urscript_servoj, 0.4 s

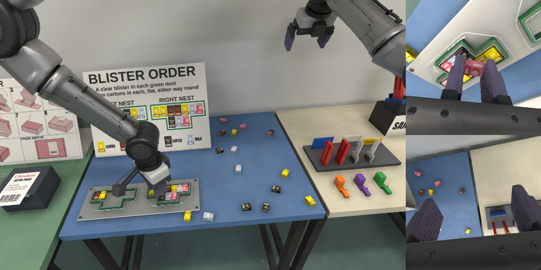R joints -24 3 -23 138 -15 -94 17, 269 -135 324, 37 0 -93, 0 -100 0, 94. L joints -19 55 -74 95 -11 -38 38, -30 344 55, 1 -1 -100, 79 62 0, 25. Torso joints 672. Base. Camera -456 207 576, 78 0 -63, -6 -100 -6
servoj([-0.4184, 0.0470, -0.4042, 2.4107, -0.2576, -1.6389, 0.3008]) # right
rq_move(0) # right
servoj([-0.3343, 0.9630, -1.2966, 1.6642, -0.1856, -0.6674, 0.6566]) # left
rq_move(188) # left
set_torso([0.672])
set_base([0.000, 0.000, 0.0000])

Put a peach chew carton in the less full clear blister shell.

servoj([-0.2529, 1.0802, -1.3820, 1.5657, -0.1943, -0.4765, 0.4324]) # left
rq_move(201) # left
set_base([0.000, 0.000, 0.0002])
